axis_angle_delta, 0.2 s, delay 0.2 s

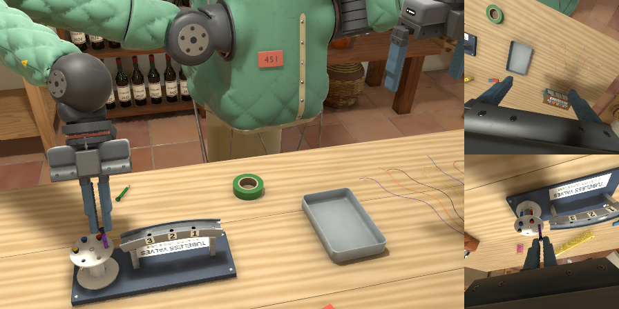R 615 -530 118, 51 -7 -86, 14 99 0, 8. L 642 -12 283, 0 0 -100, 0 100 0, 110. Camera 1125 -505 588, -76 27 -59, 34 94 0

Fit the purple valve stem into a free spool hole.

right position: 0.1 0.0 -2.6; gripper: 0.0
left position: 0.0 0.0 0.0; rotation: -0.74 -0.67 -0.04 0.1
